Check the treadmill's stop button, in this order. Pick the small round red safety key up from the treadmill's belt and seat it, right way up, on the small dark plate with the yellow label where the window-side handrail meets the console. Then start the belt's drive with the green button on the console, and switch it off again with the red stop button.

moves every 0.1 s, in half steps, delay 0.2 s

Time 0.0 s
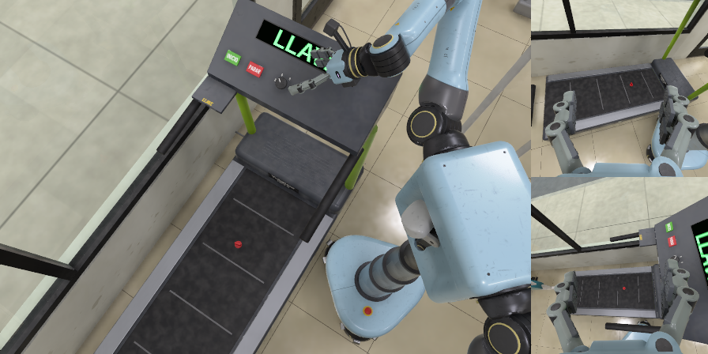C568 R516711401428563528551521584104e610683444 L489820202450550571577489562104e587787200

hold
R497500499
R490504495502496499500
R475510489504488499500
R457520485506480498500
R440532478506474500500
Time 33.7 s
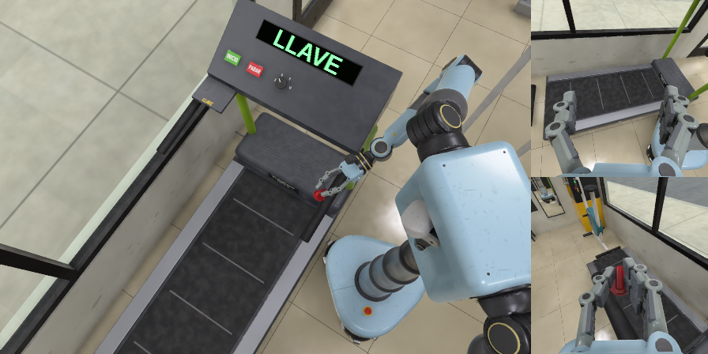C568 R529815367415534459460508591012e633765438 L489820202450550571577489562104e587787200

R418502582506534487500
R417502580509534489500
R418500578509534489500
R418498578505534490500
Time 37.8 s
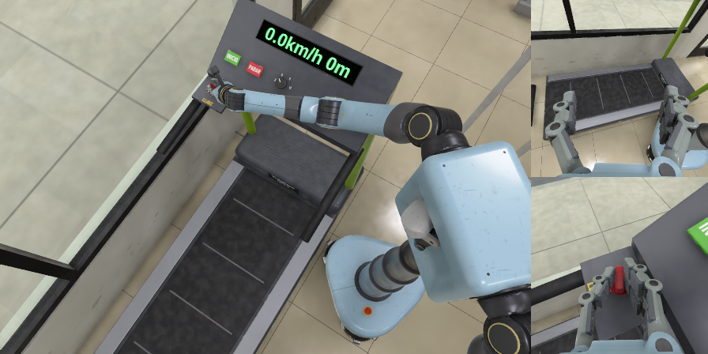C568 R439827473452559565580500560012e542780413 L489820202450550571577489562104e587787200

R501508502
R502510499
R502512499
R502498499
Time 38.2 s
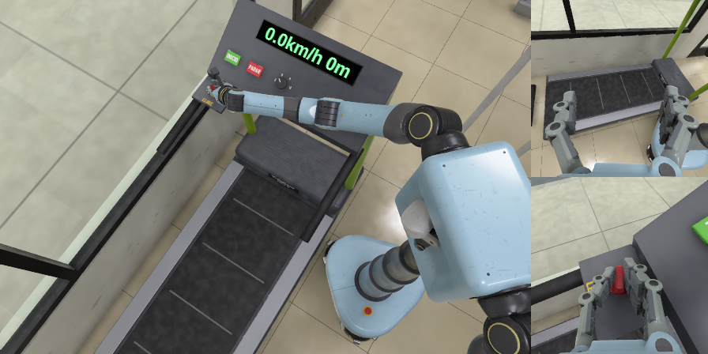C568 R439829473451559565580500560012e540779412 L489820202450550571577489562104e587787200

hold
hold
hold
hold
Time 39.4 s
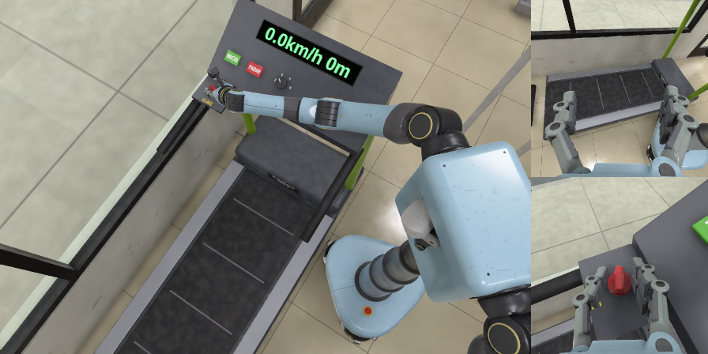C568 R439829473452559565580500560034e541779412 L489820202450550571577489562104e587787200

R503476501503502495500
R506456506503504491500
R509438514506506487500
R514432523508508487466
R521432533508508485500
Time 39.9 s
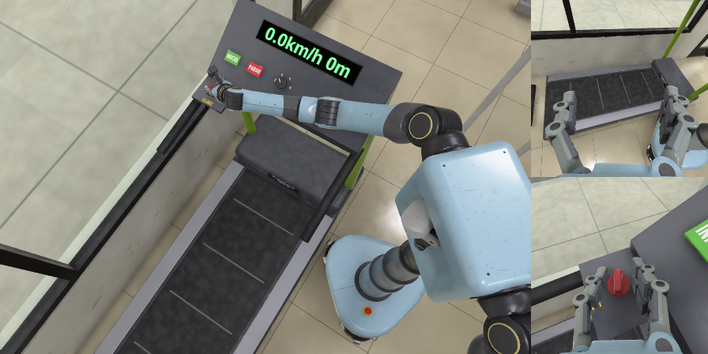C568 R440820475457560568581493558034e541778414 L489820202450550571577489562104e587787200

R527440544508508485500
R533452554508508485500
R539468561508508485500
R540490563508508485500
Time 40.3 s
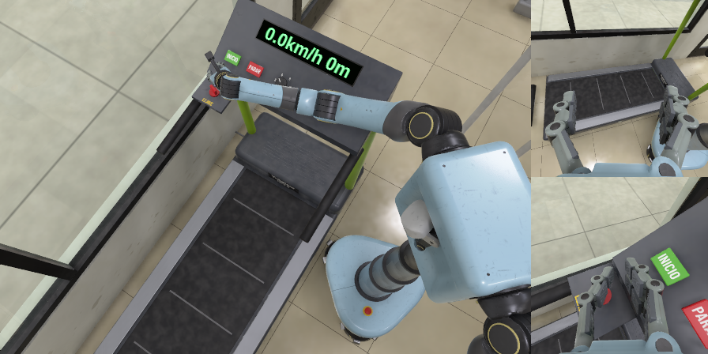C568 R444809482466560573583483553004e540773418 L489820202450550571577489562104e587787200

R539508559506508485500
R528520541504506488500
R516520524504504492500
R507512508503502497500
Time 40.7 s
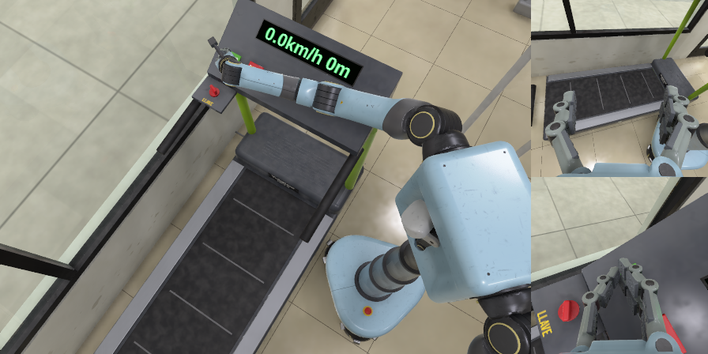C568 R453808495477560577583471547000e539769421 L489820202450550571577489562104e587787200

hold
hold
hold
R502500499
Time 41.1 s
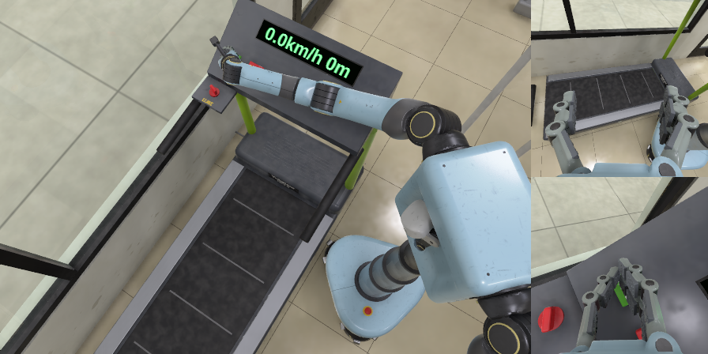C568 R454810497479559578583468546000e538769420 L489820202450550571577489562104e587787200

R503504501
R504506505
R504508505
R504508505
R504510505
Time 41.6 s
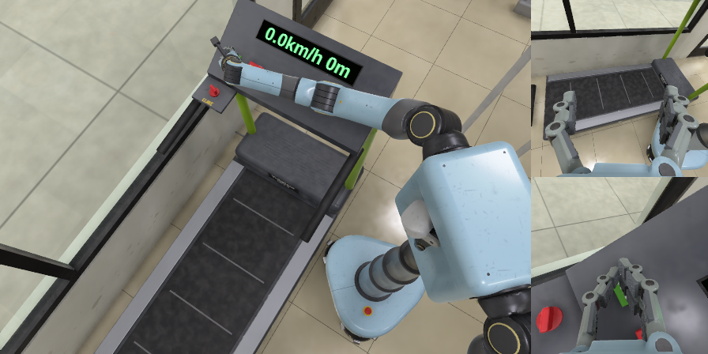C568 R454811497479559578583469546000e538769420 L489820202450550571577489562104e587787200

R503508503
R503508503
R504510505
R504510505
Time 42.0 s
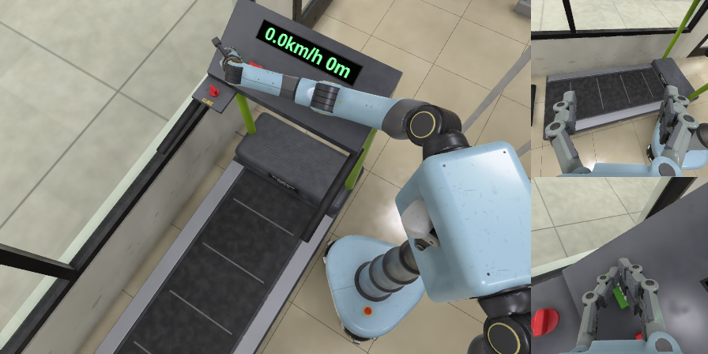C568 R455813498479559578583469546000e538769420 L489820202450550571577489562104e587787200

R504512507
R506516506
R501502502
hold
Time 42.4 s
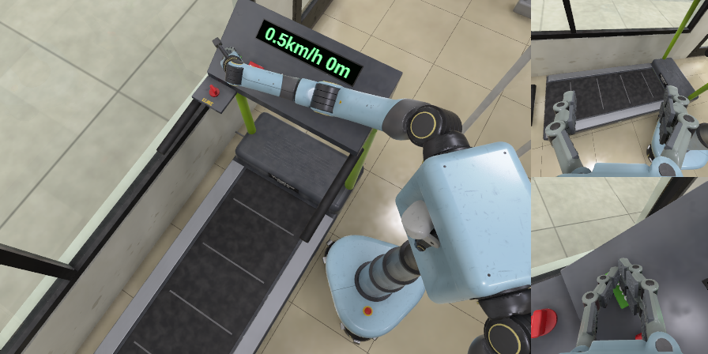C568 R455814498479558579583469546000e538769420 L489820201450550571577489562104e587787200

R501502502 L501498502
hold
hold
L501498502
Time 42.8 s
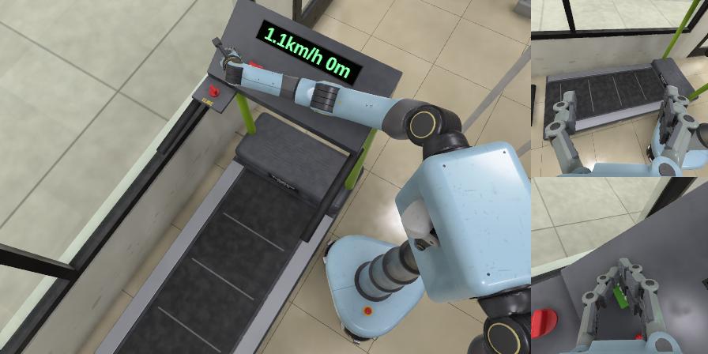C568 R455814498479559578583469546000e538769420 L489820202450550571578489562104e587787200

R503498497500502500500
R506480485500504500500
R513466470502508499500
R535462454504512499500
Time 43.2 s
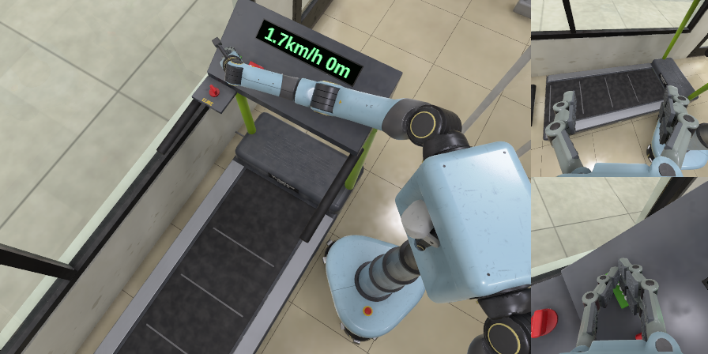C568 R455813498480559579584469545000e539770420 L489820202450550571577489562104e587787200

R559472442502516499500
R575490448501516497500
R578510461501516497500
R559522482501512497500
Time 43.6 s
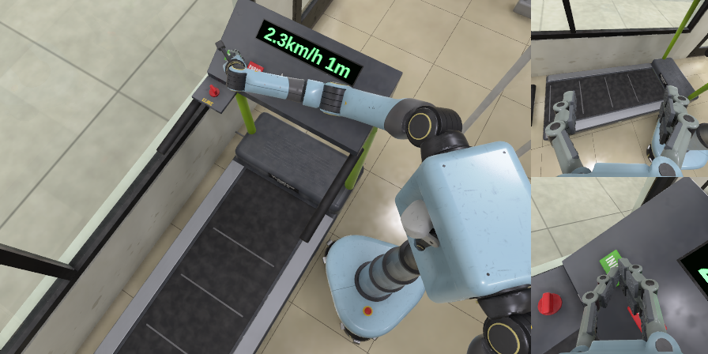C568 R464806487487557581587468537000e551777425 L489820202450550571577489562104e587787200

R537524496501508497500
R515516501
R504506501500504500500
R502500499500502500500
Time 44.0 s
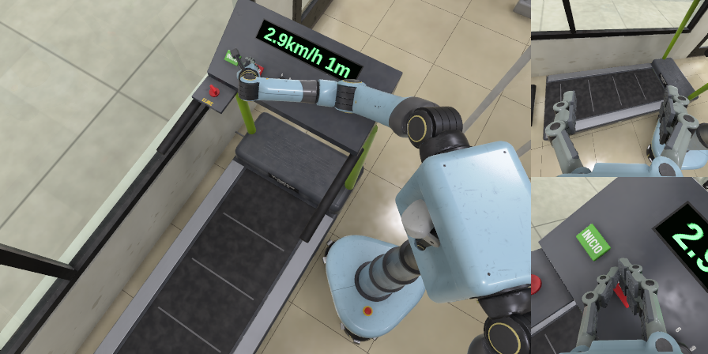C568 R475811484494556582589466530000e557780427 L489820202450550571577489562104e587787200

R502498499
hold
R503502501
R503506503
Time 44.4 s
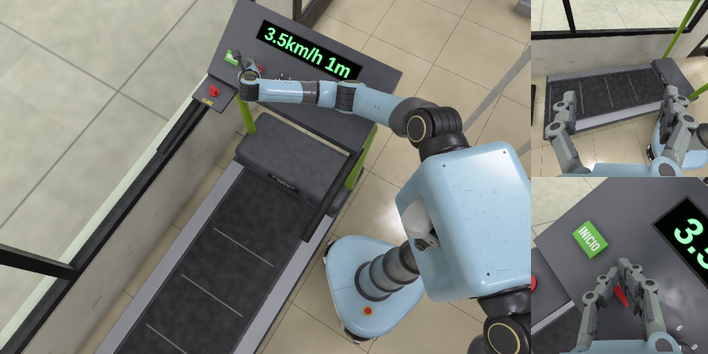C568 R475811484494556582589466529000e557780427 L489820202450550571577489562104e587787200

R504508505
R504508505
R504508505
R506508504
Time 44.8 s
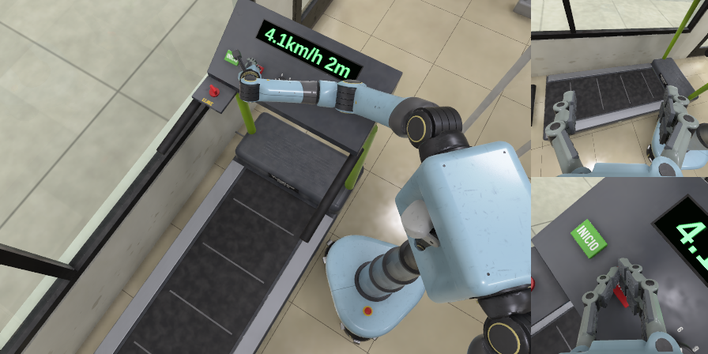C568 R475812484494556582589466529000e557780427 L489820202450550571577489562104e587787200

R506508504
R506508504
R506510504
R506512506
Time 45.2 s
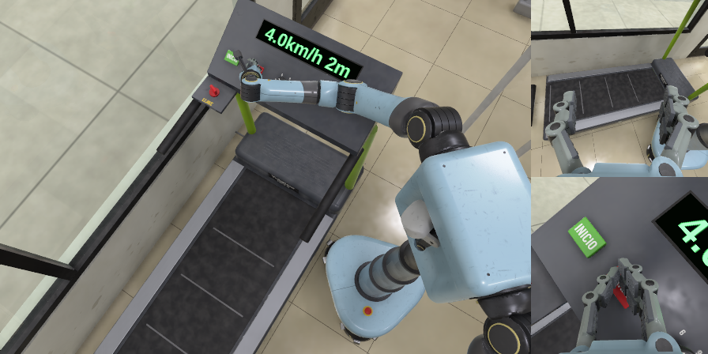C568 R476813485494556583589466530000e558780428 L489820202450550571577489562104e587787200

R501500502500500500500
R500500500 L501498502
hold
hold
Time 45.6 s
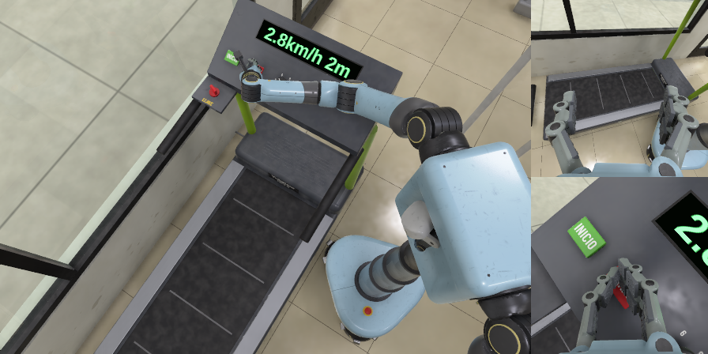C568 R476813485494556583589466530000e558780428 L489820202450550571577489562104e587787200

R503502501
hold
R503500501 L501498502
R497488492
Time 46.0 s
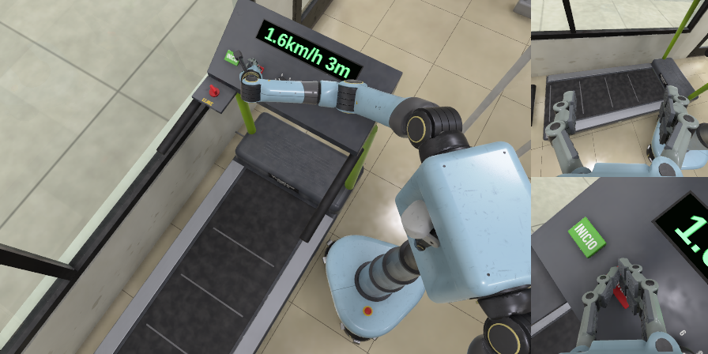C568 R476813485494556583589466530000e558780428 L489820202450550571577489562104e587787200

R494472481497502499540
R492456465498500501540
R492446452500500500540
R496446444502500499540 L502500499
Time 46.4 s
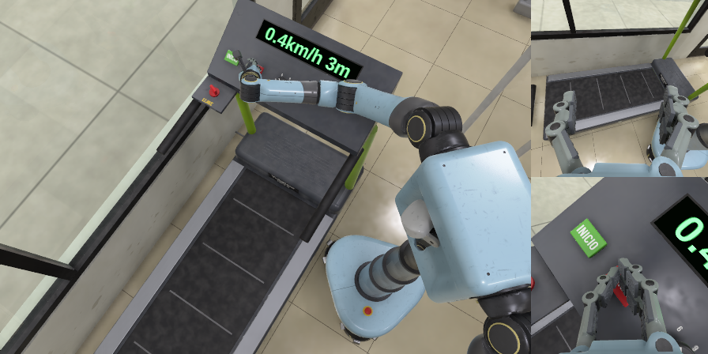C568 R475810482495557582589466529004e557780428 L489820202450550571577489562104e587787200

R501450441500500500540
R506456437500500500540
R510460434500502500540
R513464432500502500540
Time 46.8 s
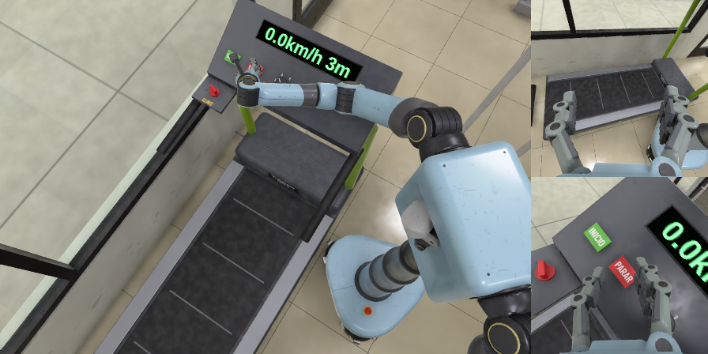C568 R475799470494556582589466530057e556781426 L489820202450550571577489562104e587787200

R515468432
R515476444
R512484460
R506492481
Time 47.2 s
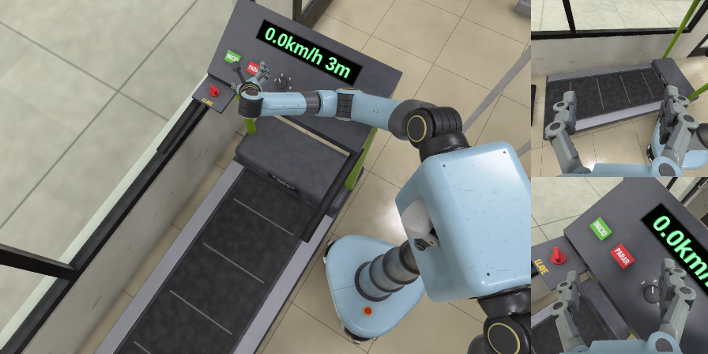C568 R477791455494557582589467530104e555784421 L489820202450550571577489562104e587787200

R502498493
hold
hold
hold
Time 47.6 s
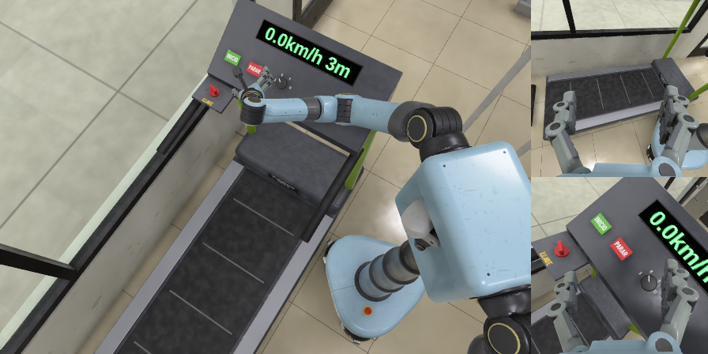C568 R478790451494556582589466529104e554785419 L489820202450550571577489562104e587787200

hold
hold
hold
hold
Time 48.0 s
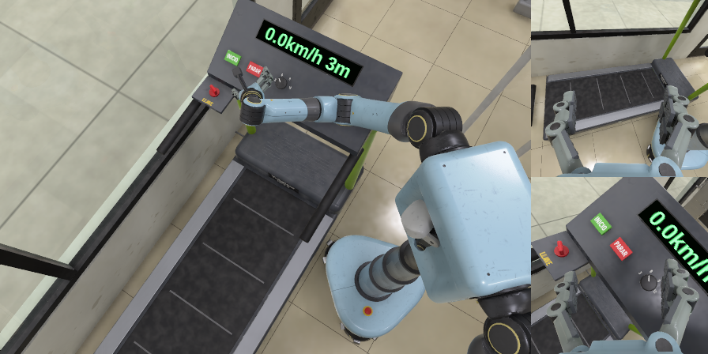C568 R478790451494556582590466529104e554785419 L489820202450550571577489562104e587787200

hold
hold
hold
hold
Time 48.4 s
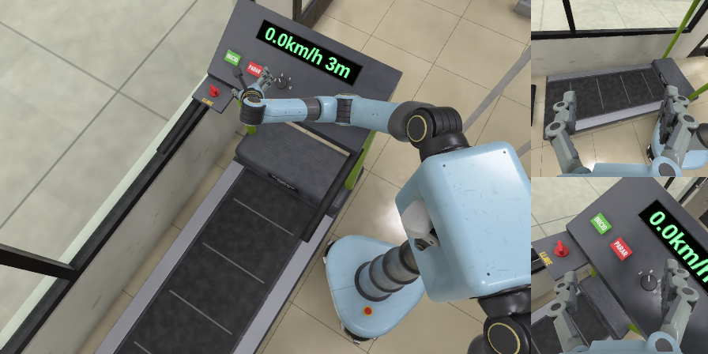C568 R478790451494556582590466529104e554785419 L489820202450550571577489562104e587787200

done
